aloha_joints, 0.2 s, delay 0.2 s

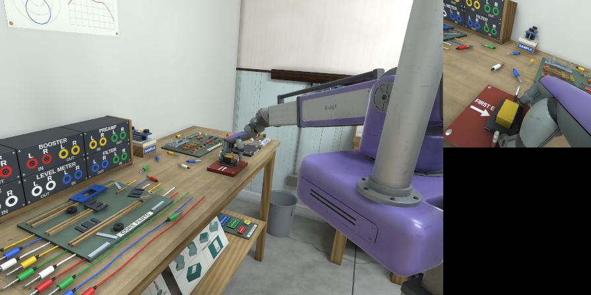R joints 4 74 188 45 -67 -55, 712 93 35, -25 29 -92, 74 68 1, 30, tips 17 11 123, 15 79 123, 7 32 70, -8 29 64, -17 31 57. Torso joints 701. Base. Camera -312 568 466, 87 -37 -32, -38 -92 5
[0.078, 1.287, 0.188, 0.786, -1.171, -0.966, 0.32, 0.017, 0.011, 0.123, 0.015, 0.079, 0.123, 0.007, 0.032, 0.070, -0.008, 0.029, 0.064, -0.017, 0.031, 0.057, 0.701, 0.000, 0.000, 0.000]

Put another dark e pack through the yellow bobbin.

[0.079, 1.286, 0.188, 0.787, -1.170, -0.966, 0.36, 0.016, 0.008, 0.123, 0.015, 0.081, 0.123, 0.007, 0.032, 0.072, -0.008, 0.029, 0.065, -0.017, 0.031, 0.057, 0.701, 0.000, 0.000, 0.000]
